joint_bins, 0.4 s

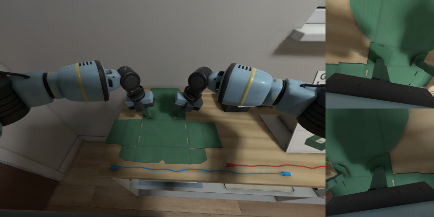R joints 120 24 -97 83 96 -69 58, 577 -65 20, 0 24 -97, -1 -97 -24, 0. L joints 123 28 -102 86 99 -66 56, 571 86 20, 0 -26 -97, -1 -97 26, 0. Torso joints 314. Base. Camera 222 3 453, 67 3 -74, 4 -100 0

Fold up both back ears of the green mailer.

135 129 129 130 130 118 130 0 135 129 129 130 129 118 130 0 128 128 128 128
